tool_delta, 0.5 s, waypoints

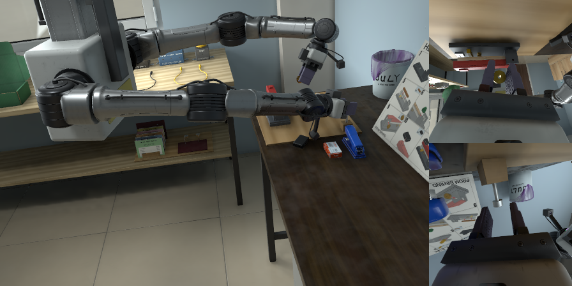R 340 582 1279, 78 34 52, -55 0 83, 36. L 239 542 1447, -49 85 -20, 4 -21 -98, 23. Base. Camera 669, -6 46 89, 99 12 0

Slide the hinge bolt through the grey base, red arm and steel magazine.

R506499503500500500464 L500500500500500500477 B500500500
